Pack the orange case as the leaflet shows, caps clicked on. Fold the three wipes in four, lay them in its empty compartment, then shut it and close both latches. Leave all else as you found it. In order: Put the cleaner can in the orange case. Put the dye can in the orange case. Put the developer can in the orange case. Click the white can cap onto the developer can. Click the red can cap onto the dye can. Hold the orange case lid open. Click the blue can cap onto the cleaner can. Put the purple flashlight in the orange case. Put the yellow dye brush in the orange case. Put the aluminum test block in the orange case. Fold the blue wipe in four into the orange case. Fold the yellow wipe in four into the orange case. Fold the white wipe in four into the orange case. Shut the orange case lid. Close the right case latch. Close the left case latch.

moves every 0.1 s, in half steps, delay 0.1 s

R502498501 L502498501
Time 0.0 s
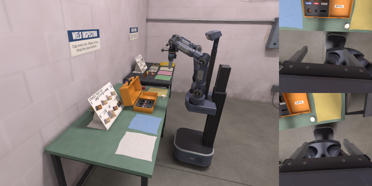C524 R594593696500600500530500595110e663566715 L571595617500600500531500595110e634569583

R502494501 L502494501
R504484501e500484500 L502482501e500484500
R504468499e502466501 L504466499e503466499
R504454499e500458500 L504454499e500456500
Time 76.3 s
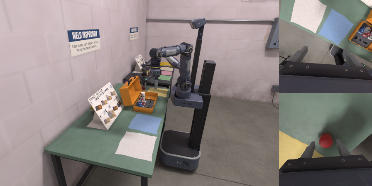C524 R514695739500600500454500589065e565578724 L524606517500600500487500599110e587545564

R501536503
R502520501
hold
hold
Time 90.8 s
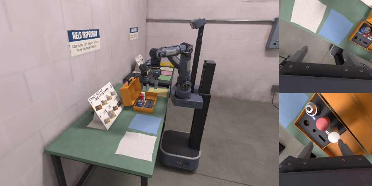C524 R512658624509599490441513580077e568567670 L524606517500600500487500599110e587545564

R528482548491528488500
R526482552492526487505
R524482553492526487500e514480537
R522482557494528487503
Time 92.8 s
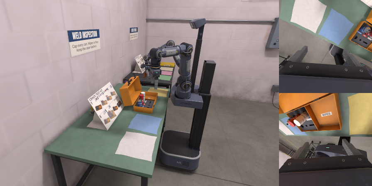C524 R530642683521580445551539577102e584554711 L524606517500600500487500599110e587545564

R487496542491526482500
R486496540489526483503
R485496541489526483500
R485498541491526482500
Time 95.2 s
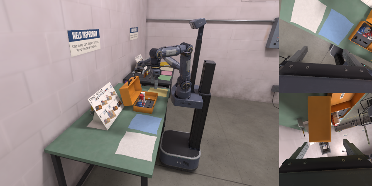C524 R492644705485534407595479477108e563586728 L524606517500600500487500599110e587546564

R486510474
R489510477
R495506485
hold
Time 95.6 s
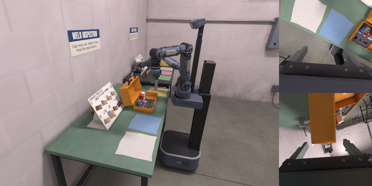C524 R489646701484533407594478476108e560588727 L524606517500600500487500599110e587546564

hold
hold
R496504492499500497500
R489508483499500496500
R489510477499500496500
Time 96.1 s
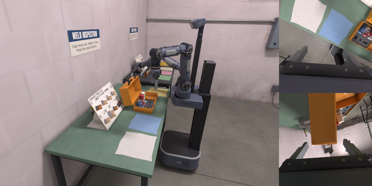C524 R488647699484533407594477476108e560589726 L524606517500600500487500599110e587546564

R493506476
R498506476
R500508477
R498508476
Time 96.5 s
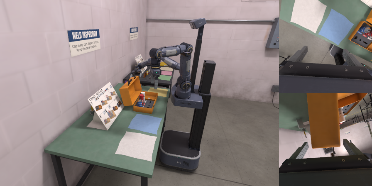C524 R486648695485533407594475476108e558590724 L524606517500600500487500599110e587546564

R499506478
R500504487
R501500496
hold
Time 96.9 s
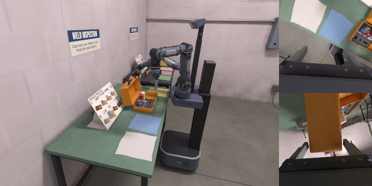C524 R485650689485533407594475476108e557590722 L524606517500600500487500599110e587546564

hold
hold
R504498501500500500497
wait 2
R502498501500500500497
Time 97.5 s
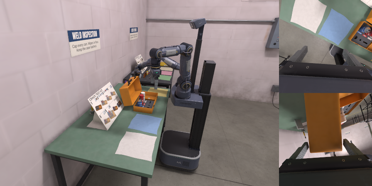C524 R485650689485533407594475476106e557590722 L524606517500600500487500599110e587546564

hold
R502500501499500502497
hold
R504498501500500500497
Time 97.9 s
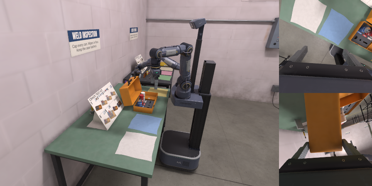C524 R485650689485533407594475476100e557590722 L524606517500600500487500599110e587546564

hold
R502498501500500500497
hold
R502500501500500500497
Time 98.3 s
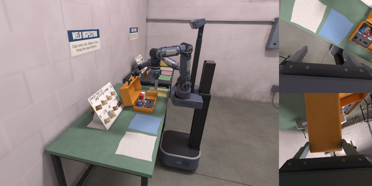C524 R485650689485533407594475476095e557590722 L524606517500600500487500599110e587546564

hold
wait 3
R511494498502500507500
R520490497504500514500e513468492
R525488494505500517500
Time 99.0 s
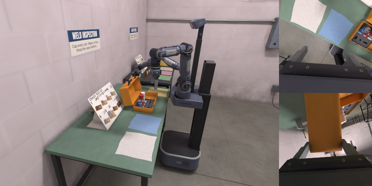C524 R485650689485533407594475476095e558589722 L524606517500600500487500599110e587546564

R525488494505500517500
R525490494505500517500
R524490493505500517500
R525492494505500517500
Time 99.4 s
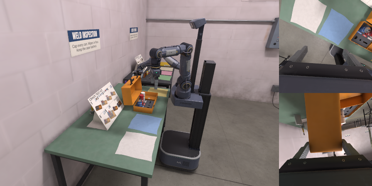C524 R490648688480534408596489475095e562581721 L524606517500600500487500599110e587545564

R525492494505500517500
R525494494505500517500
R525494494504500514500
R525494494504500514500
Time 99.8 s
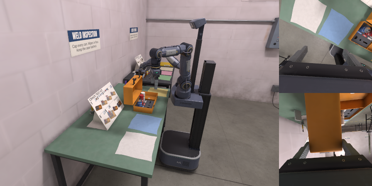C524 R495646687476534409597502475095e567575722 L524606517500600500487500599110e587545564

R525496494505500515500
R527496495505500517500
R525498494504500514500
R517500495
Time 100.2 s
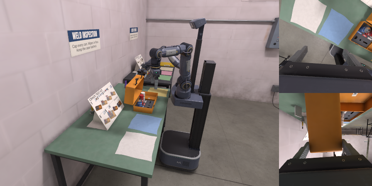C524 R500645685471534410596514475095e571570723 L524606517500600500487500599110e587545564

R507500498501500503500
hold
hold
R518500496503500510500 L496500528500502500497
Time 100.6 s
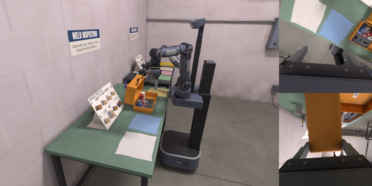C524 R502644685470534411595518475095e573568723 L524606517500600500487500599110e587545564

R532500492506500519500 L488500557500506500495
R539502491507500524500 L487500567499506502500
R539504491507498524500 L485500567500506500500
R539506491507498522500 L485502565500506500500
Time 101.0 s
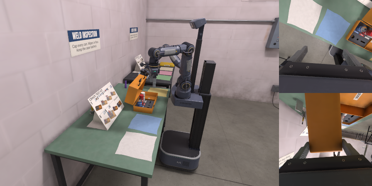C524 R507644684465533412592531475095e577565724 L522606527500600500490500600109e591545564

R538508490507498522500 L485502567500506500494
R539510491507498522500 L485500565500506500500
R537512492507500522500 L485502565502506501497
R537514492507500524500 L485502567502508501500
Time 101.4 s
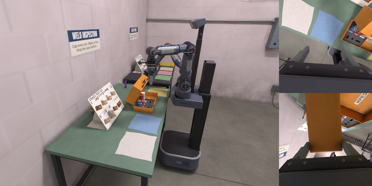C524 R516645681460530413585548477095e582563727 L518606541500600499495501600099e593544565

R537514492507500524500 L485502567500508500500
R535516491507500522500 L485502567500506500500
R532518492507500522500e498506506 L485502567500506500495
R532520492507500522500 L485500565500506500500
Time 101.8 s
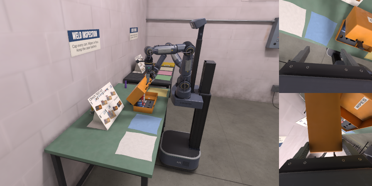C524 R522648680455526415575562480095e585562730 L514607554500600500500500600096e591544565

R532522492507500524500 L484502564502506501497
R531522492507500524500 L484506564502506501500
R528524493507500522500 L482510562500506500500
R528524493507500522500 L481512559500506500500
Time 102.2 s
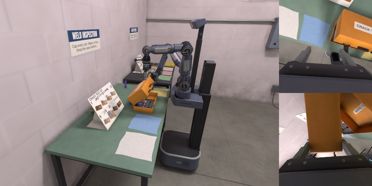C524 R530652678451522416563576483095e583565732 L510608568500600500504500600088e588544567

R525526494507500524500 L482516555500506500496
R525528494508500524500 L481520555500506500500
R523528495507500524500 L479522554501504498500
R523530495507500524500 L478522551501504498500
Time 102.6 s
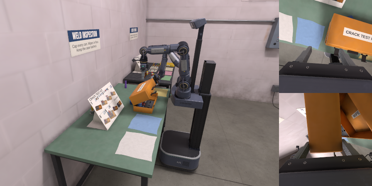C524 R537658676447516417546588488095e580572737 L505612583500600499509501600084e582545570

R521530495507500524500 L477524553500506500496
R518532496507500524500 L479524552500506500500
R518532496507500522500 L480524550500504500500
R513526498506500519500 L478524551500504500500
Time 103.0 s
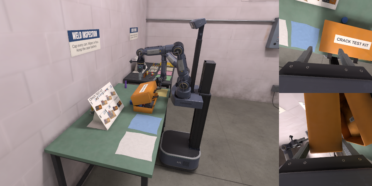C524 R542664675445510417529595492095e575582742 L500617594502600499513501599080e574546575

R509520499504500512500 L477524553500506500496
R506516500503500510500 L479524552501506498500
R506516500503500510500 L480524550501506498500
R506518500502500511500 L478524551
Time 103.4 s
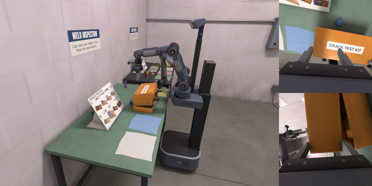C524 R544668674444506417518598495095e573591745 L495622604502600499516501599076e565549581

R504516499503502510500 L478526551500504500495
R502510501502502505500 L479530548500506500500
L481532542500506500500
L483538536499504496500
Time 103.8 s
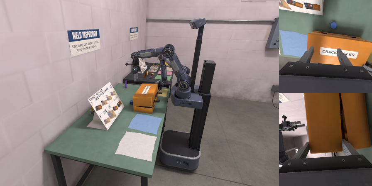C524 R546672674443503418510600497095e572596747 L489629617503600499521501598071e557553587

L486542529498502493500
L485548524498502493500
L486550521498502493497
L487552519499502491500
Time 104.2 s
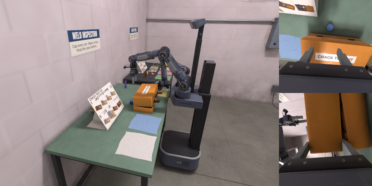C524 R546672674443503418509600497095e572597747 L485639624508600497523501597071e549559594

L488552517497502490496
L488552517496502492500
L490552518498502493500
L490554516498502493500
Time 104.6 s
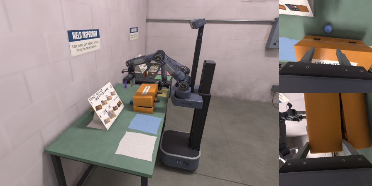C524 R546672674443503418509600497095e572597747 L482650628515599495524501597067e541567600

L492554512498500493500
L495552509497500490500
L498552506497500490500
L499552504497500490500
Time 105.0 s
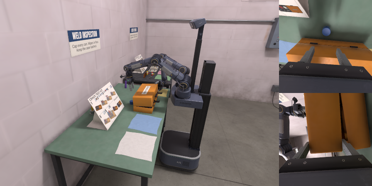C524 R546672674443503418509600497095e572597747 L479662631521597493525501597067e534577604

L499550502497500490500
L500552500496500488500
L501552498496500488500
L501554498497500490500
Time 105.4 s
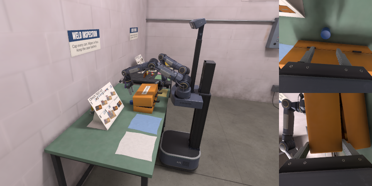C524 R546672674443503418509600497095e572597747 L479674632529595491525502597067e528588608

L500548500496500492500
L503530499498500495500
hold
hold
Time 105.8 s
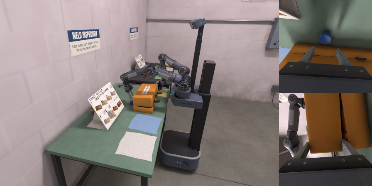C524 R546672674443503418509600498095e572597747 L479684632536593488525502597067e525599610

L500498500
hold
hold
L503498499
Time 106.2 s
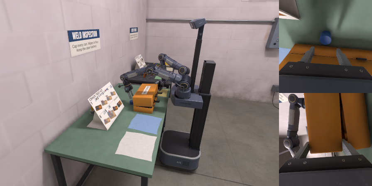C524 R546672674443503418509600498095e572597747 L479684632535593489525502597067e525599610

hold
L503508497501500498497
L506526496499500496500
L508538494498500493500
L511542493498500493500
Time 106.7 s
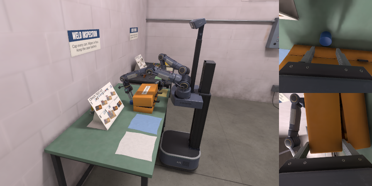C524 R546672674443503418509600498095e572597747 L479687631538592488526502597064e524601611

L509536493498500495500
L506528496
L504522499500500500497
L505520498
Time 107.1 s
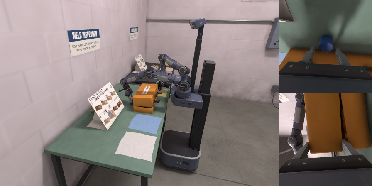C524 R546672674443503418509600498095e572597747 L480695631541590487526502597061e523608611

L505520498
L503522499
L503518499
hold
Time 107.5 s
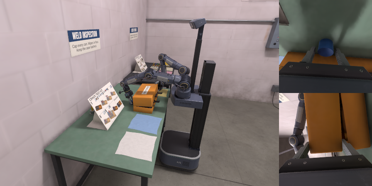C524 R546672674443503418509600498095e572597747 L481700630541590487526502597061e522611612

hold
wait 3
L501498496
hold
hold
